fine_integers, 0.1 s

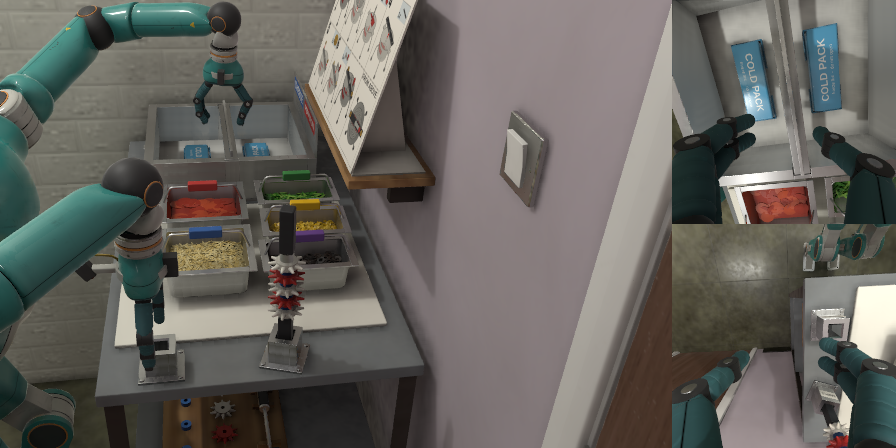R 363 -328 989, 0 0 -100, 0 100 0, 77, tips 0 -47 146, 12 46 147, -12 46 147. L 508 420 1004, -3 11 -99, 97 -22 -6, 63, tips 0 41 146, 12 -40 146, -12 -39 147. Base. Camera 438 -1108 1631, 19 84 -51, 98 -19 5
36350,-32800,98936,44,31382,65,7658,0,-4735,14584,1152,4638,14688,-1152,4627,14680,50803,42049,100402,-23672,-18925,-657,6317,0,4078,14566,1151,-3951,14639,-1151,-3946,14659,0,0,0

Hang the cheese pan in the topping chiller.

36355,-32782,98942,42,31380,64,7653,0,-4794,14590,1152,4634,14683,-1152,4587,14692,49812,37173,101117,-25068,-16944,-1154,6411,0,4145,14541,1151,-4034,14637,-1152,-4032,14658,5,-13,0
